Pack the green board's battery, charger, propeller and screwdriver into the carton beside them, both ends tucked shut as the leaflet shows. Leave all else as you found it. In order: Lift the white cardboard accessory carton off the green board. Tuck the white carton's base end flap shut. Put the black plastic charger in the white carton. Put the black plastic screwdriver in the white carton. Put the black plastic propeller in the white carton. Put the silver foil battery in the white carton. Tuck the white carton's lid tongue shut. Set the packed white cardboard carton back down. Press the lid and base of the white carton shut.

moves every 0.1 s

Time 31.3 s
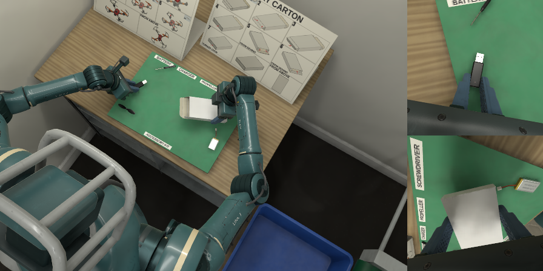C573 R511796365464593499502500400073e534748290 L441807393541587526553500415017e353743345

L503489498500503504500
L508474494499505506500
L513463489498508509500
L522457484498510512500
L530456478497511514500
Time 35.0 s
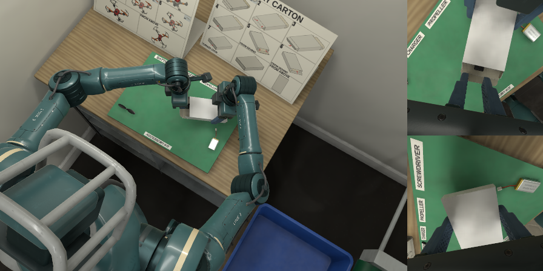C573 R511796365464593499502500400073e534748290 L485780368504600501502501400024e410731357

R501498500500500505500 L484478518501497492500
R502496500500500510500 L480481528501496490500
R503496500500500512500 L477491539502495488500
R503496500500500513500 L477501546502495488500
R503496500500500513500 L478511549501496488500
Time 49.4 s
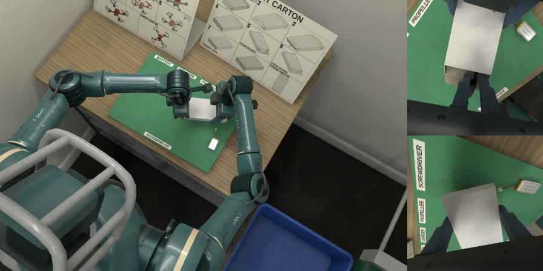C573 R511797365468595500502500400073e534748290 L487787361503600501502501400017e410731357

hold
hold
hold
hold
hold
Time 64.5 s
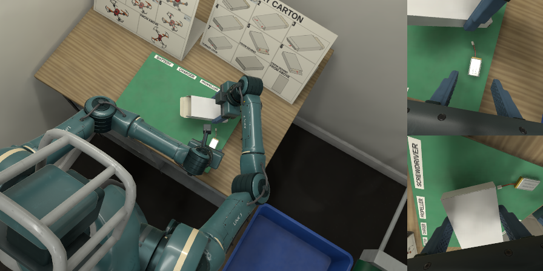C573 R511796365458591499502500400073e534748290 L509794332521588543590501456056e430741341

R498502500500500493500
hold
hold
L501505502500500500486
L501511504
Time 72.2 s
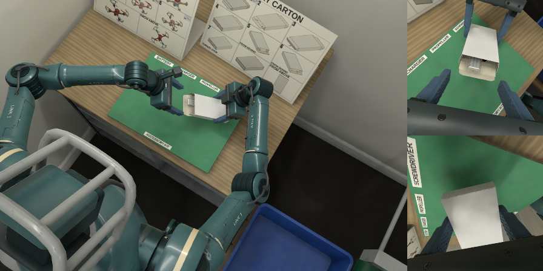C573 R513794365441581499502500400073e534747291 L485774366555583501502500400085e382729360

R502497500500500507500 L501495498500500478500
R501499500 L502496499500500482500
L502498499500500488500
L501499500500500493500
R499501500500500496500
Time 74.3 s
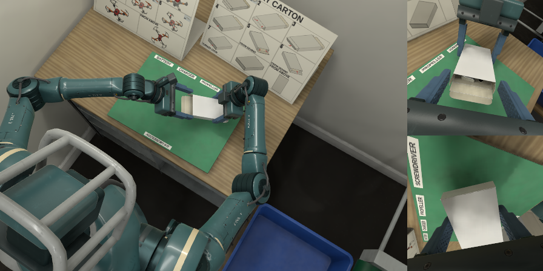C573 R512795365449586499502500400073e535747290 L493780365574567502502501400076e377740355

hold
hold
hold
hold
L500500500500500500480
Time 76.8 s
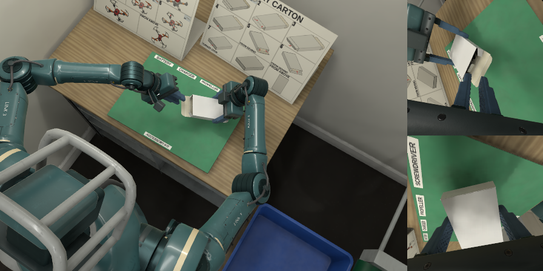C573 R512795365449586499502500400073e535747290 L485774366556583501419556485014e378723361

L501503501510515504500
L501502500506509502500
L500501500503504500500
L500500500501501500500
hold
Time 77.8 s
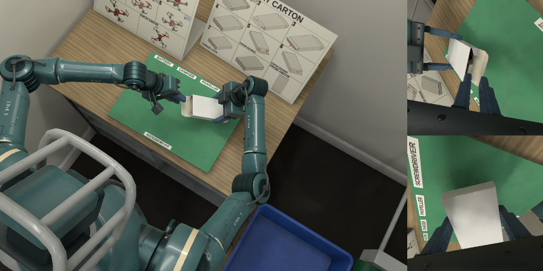C573 R512795365449586499502500400073e535747290 L485775366554584501416554499014e380722362

hold
hold
L497505499500500496500
L495510498500501493500
L494512497500501492500
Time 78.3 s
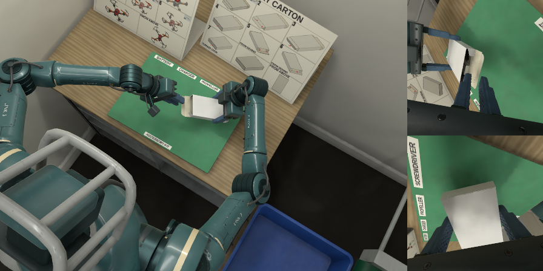C573 R512795365449586499502500400073e535747290 L484778366560580501420560500014e377724361

L494511498500500492500
L494511497500500491500
L495511497500500492500
L498508499500500495500
L502505500
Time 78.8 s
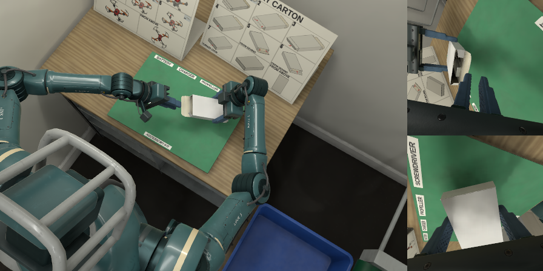C573 R512795365449586499502500400073e535747290 L482783365569572501428569500014e370730358

L504502500
L504499499
L505496500
R499500500500501500500 L506496500
L507497500
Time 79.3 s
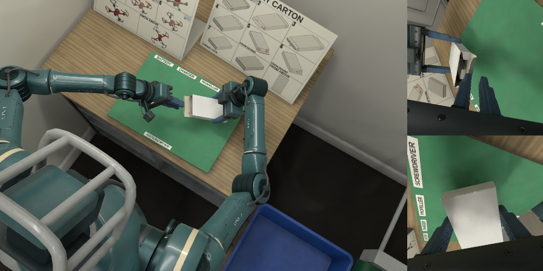C573 R512795365450586499502500400073e535747290 L484782365569572501428569500014e372730358

L508498500
L508499500
L507500500
L505501500
L504501500
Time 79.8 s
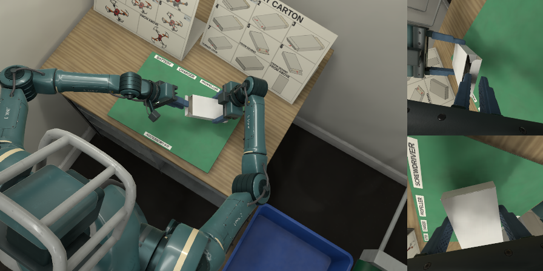C573 R512795365450586499502500400073e535748290 L488782365569572501428569500014e376730359

L503500500
L501500500
hold
L500500500500500500496
L500500500
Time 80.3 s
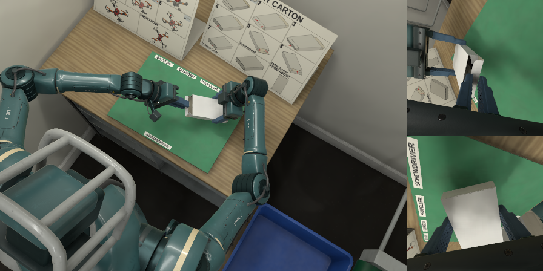C573 R512795365450586499502500400073e535748290 L489782365569572501428569500010e376730359

L500500500500500501500
L502499500500500504500
L504498500500500507500
L505498500500500510500
L504498500500500511500
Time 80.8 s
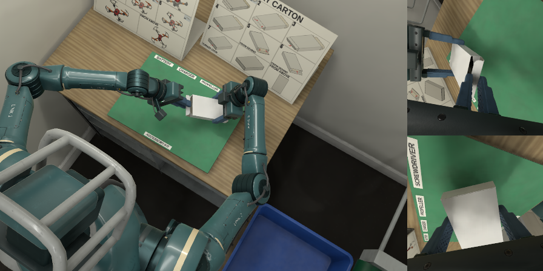C573 R512795365450586499502500400073e535748290 L490781365560580501420560500010e381728361

L504499500500500509500
L503500500500500506500
L503500500
L503501500
hold
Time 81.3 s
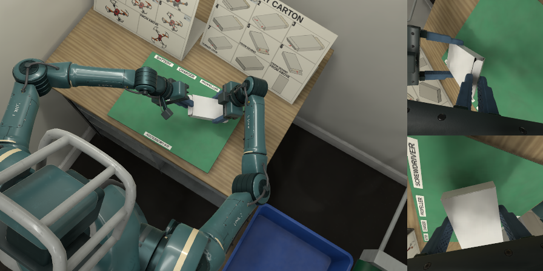C573 R512795365450586499502500400073e535748290 L492781365554584501416554500010e387725361

L502500500
hold
L502499500
L502499500
L502499500
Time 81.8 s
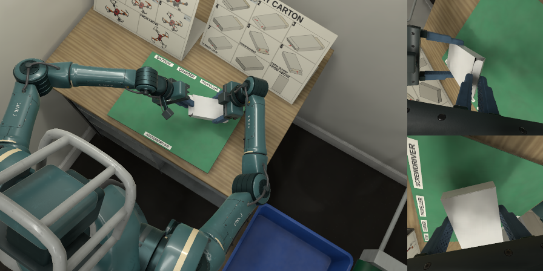C573 R512795365449586500501500400073e535748290 L492781365554584501416554499011e388725361

L503499500
L503498500
hold
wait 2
L500501500
L498502500500500499500
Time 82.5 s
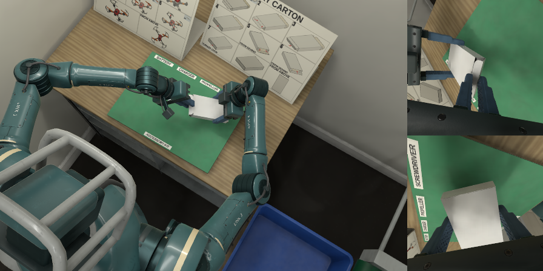C573 R512795365450586500501500400073e535747290 L492780365554584501416554500011e388725362

L498502500500500495500
L498502500500500491500
L498501500500500493500
hold
R501499500
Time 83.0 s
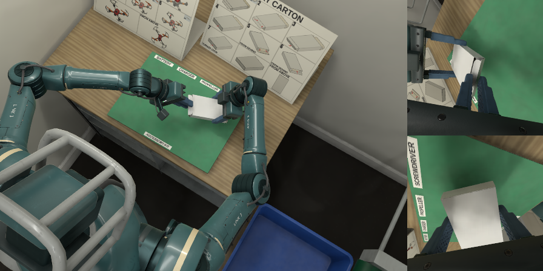C573 R512795365450587499502500400073e535748290 L491781365561579501421561500010e383728361

hold
L500500500500500499500
L501501500500500495500
L501501500500500490500
L501501500500500490500
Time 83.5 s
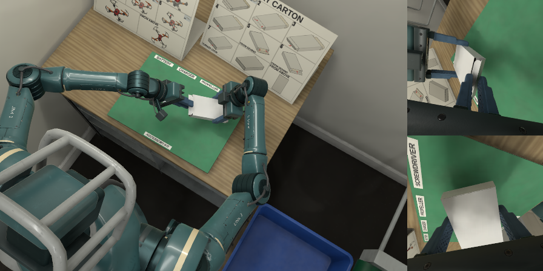C573 R512795365450587499502500400073e535747290 L492781365568574501426568500010e380730360

L501501500500500494500
L501500499500500499500
L501500500500500504500
L501499500500500509500
L502499500500500512500
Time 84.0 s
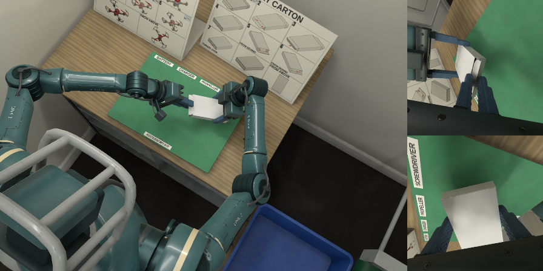C573 R512795365449586499502500400073e535747290 L492781365566575501425566500011e381730360

L502498500500500512500
L502498500500500511500
L501499500
L501499500500500502500
L500500500
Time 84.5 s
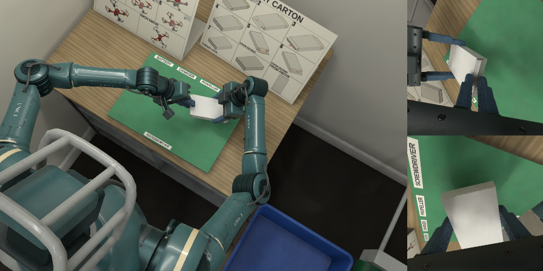C573 R512795365450586499502500400073e535747290 L493781365554584501416554500010e388726361

hold
hold
hold
L501500500
hold
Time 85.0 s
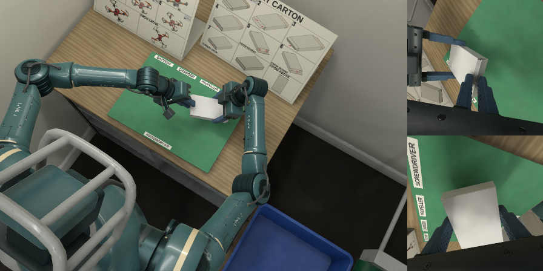C573 R512795365450586499502500400073e535747290 L493780365554584501416554500010e389726361

L502499500
L503499500500500500512
hold
L501501500
L501502500
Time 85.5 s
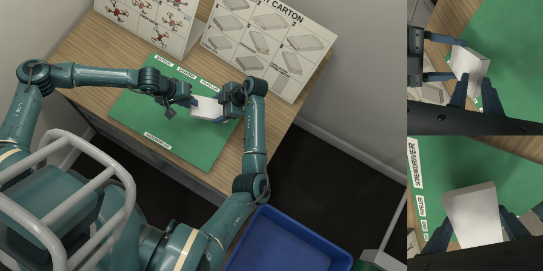C573 R512795365450586499502500400073e535747290 L494780365554584501416554500022e390726361

L501503500
L501503500
L499502500499498501500
L490498499493489504500
L482494499487479508500e495489503
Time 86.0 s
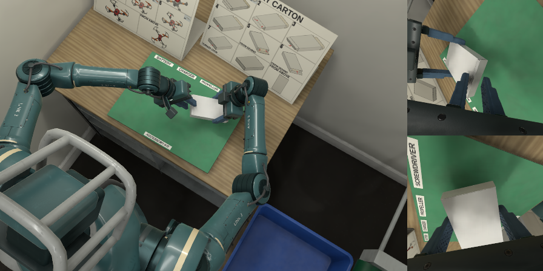C573 R512795365450586499502500400073e535747290 L492781365550586501415550486022e389726361

R500500500499501498500 L483498501485475509500e499492502
R501499499498503497500 L490505504485477508500
R500500498497507494500 L494510505485481506500
R501501496496510492500 L496512506484484504500
R500503494495512490500 L498513506484486503500
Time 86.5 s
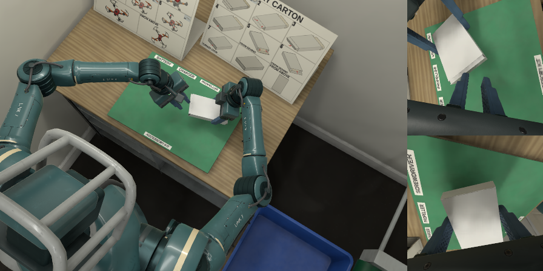C573 R512795364459591501489496401073e536748289 L487784367541591491423529443022e390726361

R500505492494514488500 L499516506485488502500
R500507490495515488500e500509491 L501519505487490502500
R500510489496515489500 L502521504488490503500
R500512489497515489500 L505522503489490503500
R500514490497515488500 L507524504491490504500
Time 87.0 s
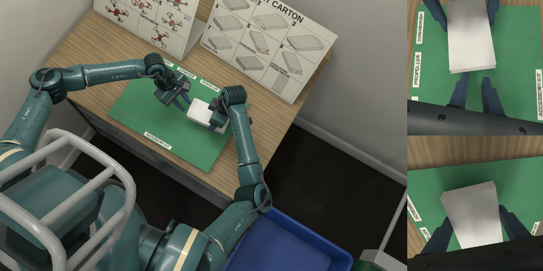C573 R512800358482598503460495409073e536753284 L488795370539589477436509424022e395732359

R500514493498514489500 L509522504493489506500
R500514495499512491500 L509520503494488506500
R500513497499509493500 L507517503
R500511499499506496500 L503513503499500499500
R501507500 L501508501
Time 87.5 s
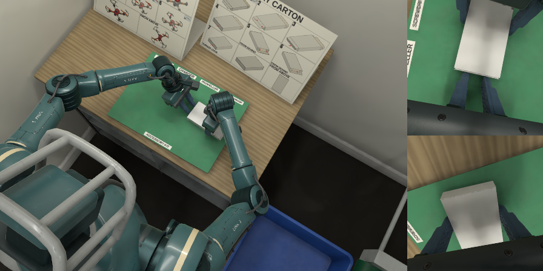C573 R512807356495600503444499417073e534756282 L492805371537589474444499417022e405737356

R500504500500501500517 L500504501500501499500
hold
hold
R500500500
hold
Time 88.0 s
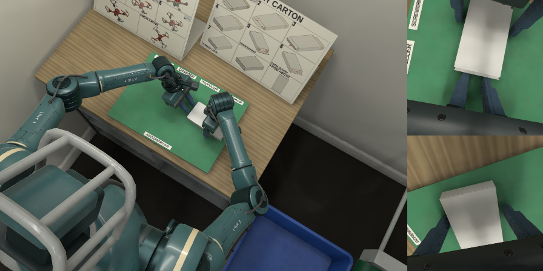C573 R512808356495600503444500417090e534756282 L492805371537589474444500417022e405737355

hold
R502500499501500500500
R509499494504500505500
R517498489507500510500
R521498486508500511500 L501500499
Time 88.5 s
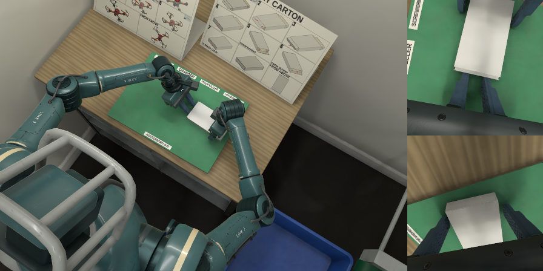C573 R517807353486598510444500417090e539757276 L492805371537589474444500417022e405737355

R521497486508500511500
R520497487508500512500
R519497488508500511500
R512499492505500507500
hold
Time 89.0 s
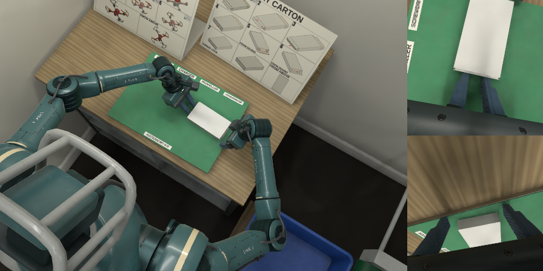C573 R525806347469593521444500417090e546758261 L492805371537589474444500417022e405737355

R500500500
hold
hold
hold
hold
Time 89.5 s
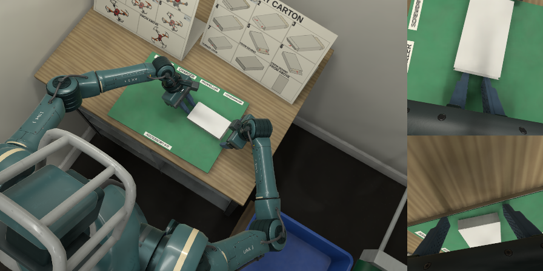C573 R525806347469593521444500417090e546758261 L492805371537589474444500417022e405737355

hold
hold
R500500499500500500464 L500502501503501504500
R500501499 L499504501506501508500
L500503500507501510500
R499501500 L500502500508501511500
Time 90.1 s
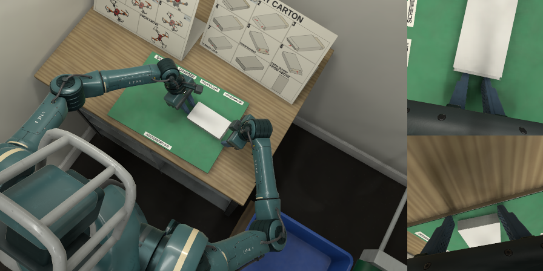C573 R526807347469593521444500417069e546758260 L492807371528594480443500418022e409735355

R498500501 L500501500508500511500
R497500502500499500500 L500501500507500510500
R497500502 L500501500505500507500
R497500502 L501501500503500504500
R497500502 L500501500501500502500
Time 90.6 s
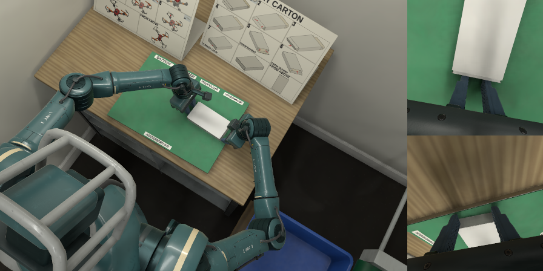C573 R524807348469593521445500417054e546759261 L492807371513599491443500418022e416732354

R497500502 L501500499500500501500
R496500503 L503500498
R495500503 L504500497
R494499504 L505500496
R493499505 L507500494
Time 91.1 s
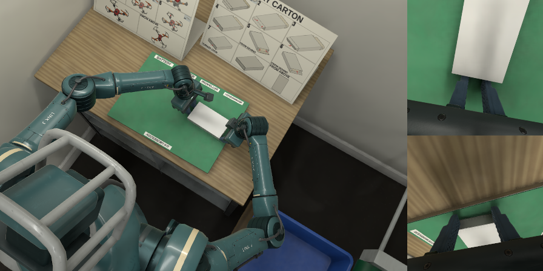C573 R523807349470593520444500417054e545759263 L492808371511599492443500418022e417732353

hold
hold
hold
hold
R492500504 L508499493
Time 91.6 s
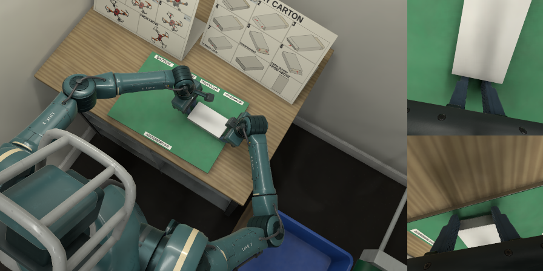C573 R523807349471594520444500417054e545758263 L492808371511599492443500418022e418732353

L509499492
hold
hold
R491499505
hold
R491500504
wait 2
R492500504 L508499492
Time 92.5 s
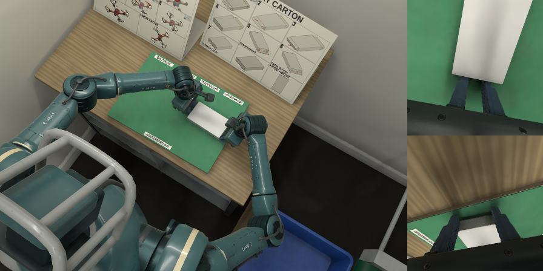C573 R523807349471594519444500417054e545758263 L492808371510599493443500418022e418732353

R496499501 L505499495
R500499499 L501499498
R504500497 L498499500
R506501496 L496498502
R505500496 L496499503
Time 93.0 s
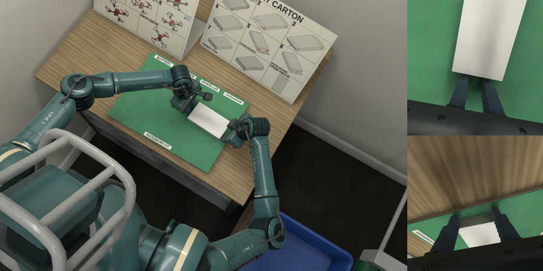C573 R524807348469593520445500417054e546758261 L491807372512599491443500418022e416732354

hold
R500500500 L500500500
hold
hold
hold
R504497497500500500531 L497496502499500498540
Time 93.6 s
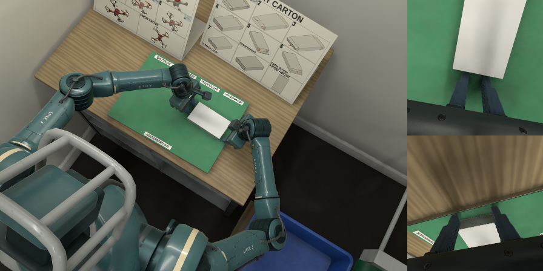C573 R525806347469593521445500417055e546758261 L491807372513599491443500418023e415732354

R508492494 L493491505497500495540
R511483492 L489483508495500493540
R512476492 L488475508494500492534
R511471493 L490470507494500491500
R508471494 L492470506493500491500
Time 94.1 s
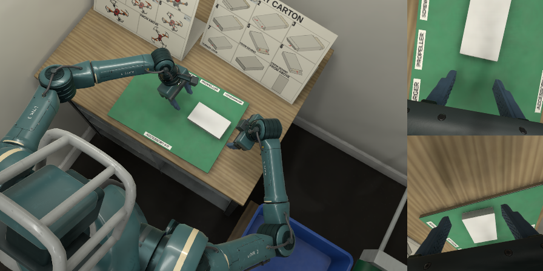C573 R531795343469593521444500417085e551754258 L486795376527594481443500418067e403729359

R505477496 L495477504494500492500
R504485498 L498485502495500493500
R502492499 L499493500
hold
hold
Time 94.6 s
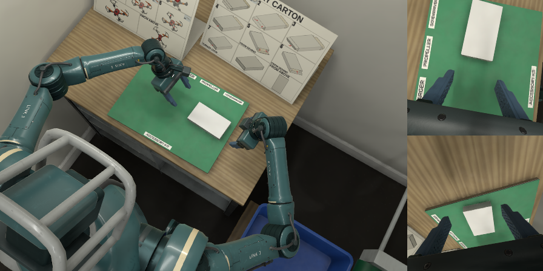C573 R532789343469593521444500417085e553752257 L484789376534591476443500418070e397728360

hold
hold
hold
hold
hold
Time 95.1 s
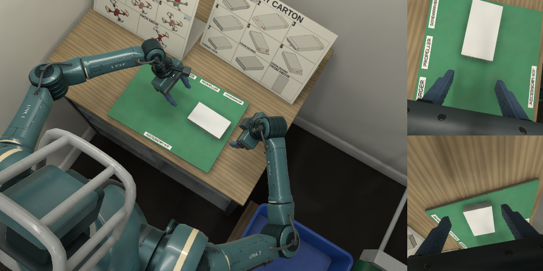C573 R532789343469593521444500417085e553752257 L484789376534591476443500418070e397728360

hold
hold
hold
hold
hold
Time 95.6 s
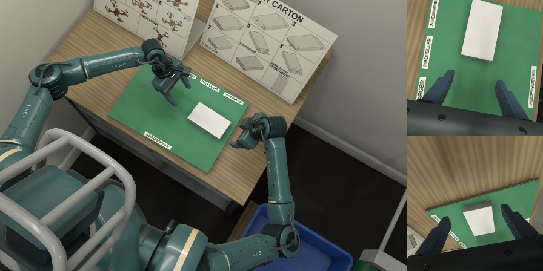C573 R532789343469593521444500417085e553752257 L484789376534591476443500418070e397728360

done
